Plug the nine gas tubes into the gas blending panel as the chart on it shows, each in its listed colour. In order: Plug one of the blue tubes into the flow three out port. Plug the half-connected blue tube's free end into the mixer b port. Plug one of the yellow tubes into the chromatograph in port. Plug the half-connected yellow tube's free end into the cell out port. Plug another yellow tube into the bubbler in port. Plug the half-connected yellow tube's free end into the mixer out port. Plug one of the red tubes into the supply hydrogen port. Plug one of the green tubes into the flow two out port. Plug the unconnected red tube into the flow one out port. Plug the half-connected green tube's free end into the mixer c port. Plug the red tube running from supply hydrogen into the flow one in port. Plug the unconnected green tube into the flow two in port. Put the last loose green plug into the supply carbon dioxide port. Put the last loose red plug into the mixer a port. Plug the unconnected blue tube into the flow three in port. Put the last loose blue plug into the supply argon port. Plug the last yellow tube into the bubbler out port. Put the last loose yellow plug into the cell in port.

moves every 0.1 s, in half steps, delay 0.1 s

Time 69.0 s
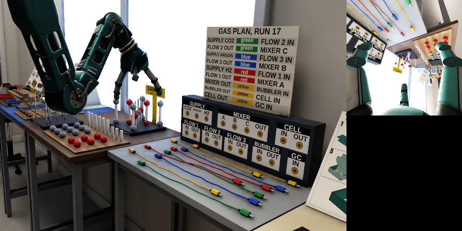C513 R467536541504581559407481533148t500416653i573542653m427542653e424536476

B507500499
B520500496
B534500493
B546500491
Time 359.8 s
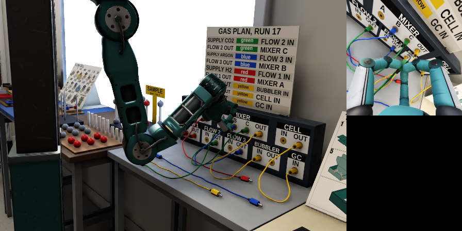C513 R546564533561556557575484435009t500484637i505503631m486508637e473569473

R443504583501490499500
R440508583497494503500
R436514581495498507500
R434520577494500511500i501500502m509493493
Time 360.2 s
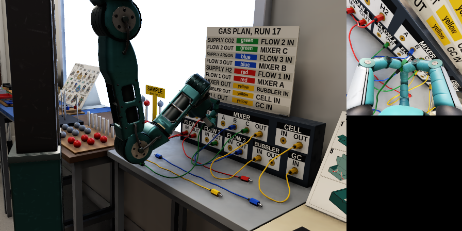C513 R533565552558556560578483440009t500484637i505503631m486508637e470569477

R436536570492500512500m509493493
R445552565489498512500m509493493
R460572551489498512500m509493493
R476582542491500514500m509493492
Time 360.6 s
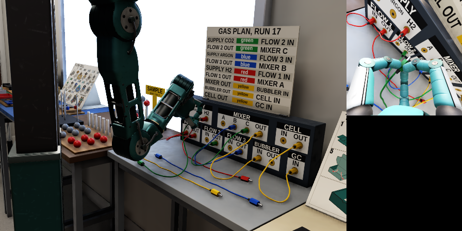C513 R520574567552564556580486442009t500484637i505503632m486508637e469569480

R492578534494500511500m509493492
R507564529495500507500m509493492
R518552527m509493492
R527542527m509493492
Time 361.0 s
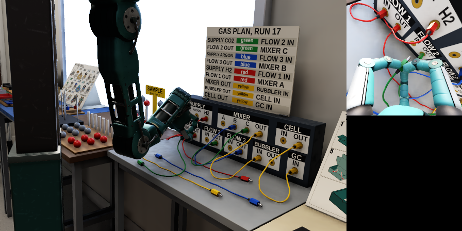C513 R519590574548570552580488442009t500484637i505503632m486508637e470569483

R534534529m509493492
R535528530m509493492
R536522529i501500502m509493492
R533516525m509493492
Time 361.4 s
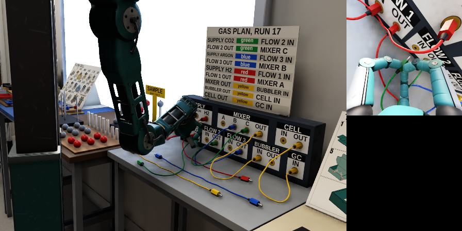C513 R526598581548571552580488442009t500484637i505503632m486508637e475567489

R519508515m509493492
Rt500508495i498499499m511494493
hold
hold
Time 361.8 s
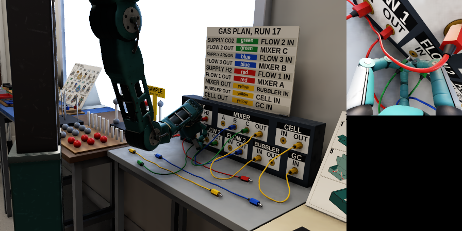C513 R530599584548570552581488442009t500484637i505503632m486508637e477566491

hold
hold
R507500505497500505500
R512500508494502508500
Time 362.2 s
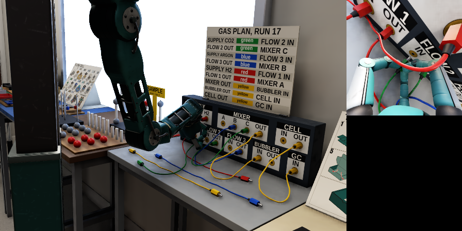C513 R530599584547572552581489442008t500483637i504502631m486508638e478565492

R512500508
R508502506
R508500506
R507498505501500499500
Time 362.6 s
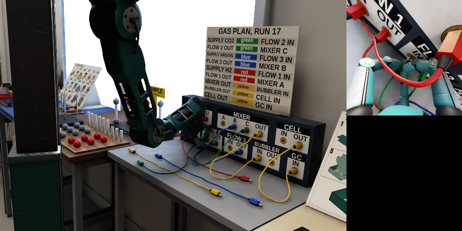C513 R533599585546574550580490441008t500483637i504502631m486508638e480564495

R505496503511502488500
R504494502520502477500
R503490500523502472500
R504490502521502473500
